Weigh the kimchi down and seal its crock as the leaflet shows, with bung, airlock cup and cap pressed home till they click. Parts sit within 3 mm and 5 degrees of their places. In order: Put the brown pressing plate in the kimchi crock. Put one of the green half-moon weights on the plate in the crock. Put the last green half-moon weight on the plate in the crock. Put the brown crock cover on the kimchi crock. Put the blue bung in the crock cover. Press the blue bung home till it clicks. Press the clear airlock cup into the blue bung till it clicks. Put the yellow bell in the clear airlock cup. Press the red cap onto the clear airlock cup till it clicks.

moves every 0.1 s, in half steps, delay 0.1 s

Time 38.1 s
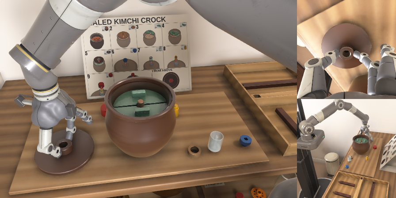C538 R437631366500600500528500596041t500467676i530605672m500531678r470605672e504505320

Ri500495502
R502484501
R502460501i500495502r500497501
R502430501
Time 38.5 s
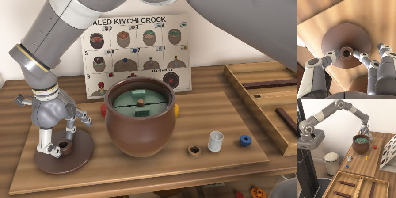C538 R437630366500600500528500596041t500467676i530598675m500531678r470598675e505504320

R501402498r500497501
R501390498
R502390501
R506392502
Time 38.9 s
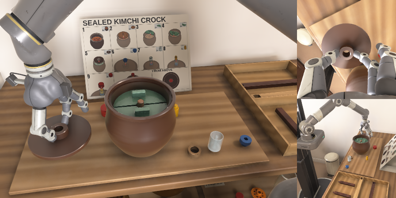C538 R437612366499600501528499596041t500467676i530595676m500531678r470595676e509493317

R513392503
R529398505
R548408509
R569426515
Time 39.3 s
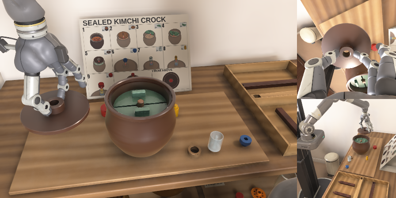C538 R440590366500600501528500596041t500467676i530595676m500531678r470595676e516482314

R587450519497500500500
R595472520
R600490521
R601502520
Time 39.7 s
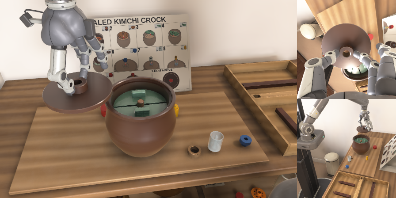C538 R458578370499600500528501596041t500467676i530595676m500531678r470595676e528469312

R601506520
R600508521
R598512520
R583514516
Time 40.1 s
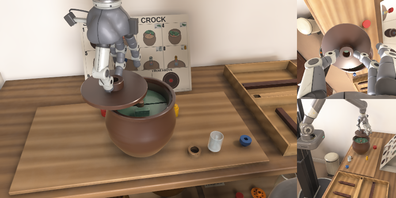C538 R480580375499600500528501596041t500467676i530595676m500531678r470595676e539462312

R560516511
R535512507
hold
hold
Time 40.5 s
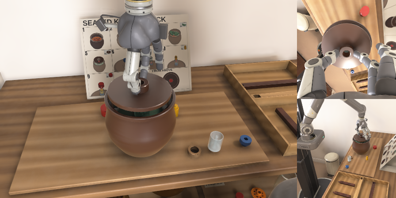C538 R494585378499600499528501596041t500467676i530595676m500531678r470595676e545460313

R501496498
hold
R500498500501502498500
R497500500502500497500
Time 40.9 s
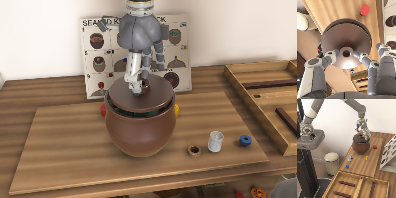C538 R494585378499600499528501596041t500467676i530595676m500531678r470595676e545460313

R496506499502500497500
R497514498
R500518500
R501516498
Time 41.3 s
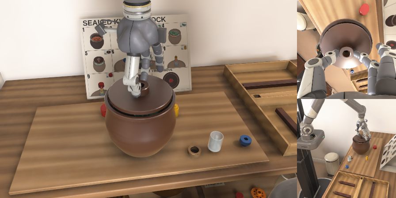C538 R494587378501600501529499596041t500467676i530595676m500531678r470595676e543461314

R501510498
hold
hold
R500504500t500510498m500484496
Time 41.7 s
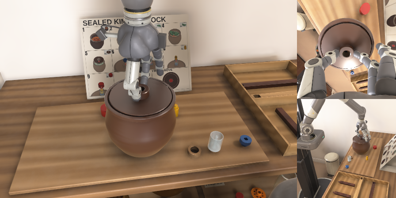C538 R494590378501600501529499596041t500467676i530595676m500531678r470595676e542462315

R500502500t500499500m500499500
Rt500498500m500501500
Rt500497500m500502500
Rt500497500m500503500
Rt500492500i500508496m500508500r500509496
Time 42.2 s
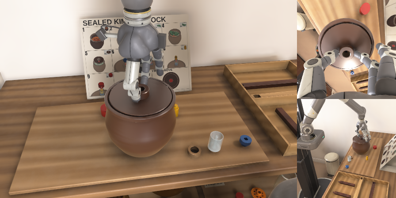C538 R494590378501600501529499596046t500464676i530595676m500533678r470595676e542462315

Rt500493500i500516491m500508500r500517491
Ri500517491m500506500r500517490
Ri500516490m500502500r500516489
R504488498t500501500i500514490m500499500r500515489
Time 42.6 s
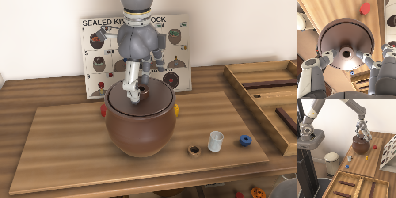C538 R494590378501600501529499596060t500458676i530611668m500541678r470610668e542462315

R511466499t500501500i500511491
R534460498500496500500r500507494
R566472496500492500500i500504496
R588496494500486500500i500502498
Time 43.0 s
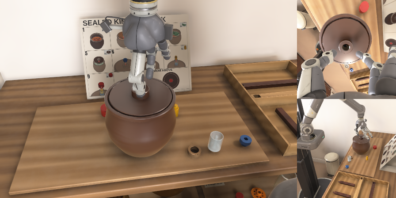C538 R499584377501600501527499596058t500458676i530623658m500540678r470623658e545459312

R595516495500480500500
R595532495498478499500r500501499
R593540494498476499500
R592544492500474500500
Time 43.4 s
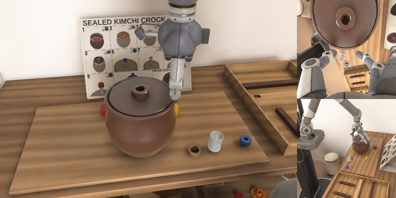C538 R520588376501600501512499599058t500458676i530624657m500540678r470624657e555454310

R590544494500474500500
R590544494498474499500
R590544494498472499500
R590544494500472500500
